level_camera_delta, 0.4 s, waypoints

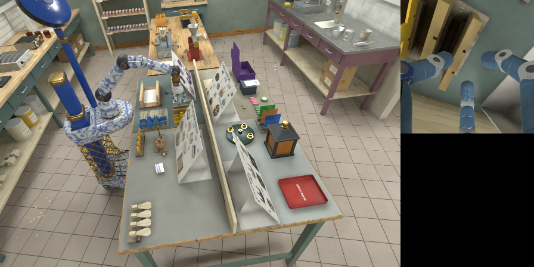R -217 1003 1386, -1 100 0, -8 0 100, 38, tips 0 -27 146, 23 13 146, -23 14 147. Base. Camera 1095, -4 70 72, 100 6 0

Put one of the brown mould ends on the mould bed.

R510507495500493499501t500500501i500500500m500500500
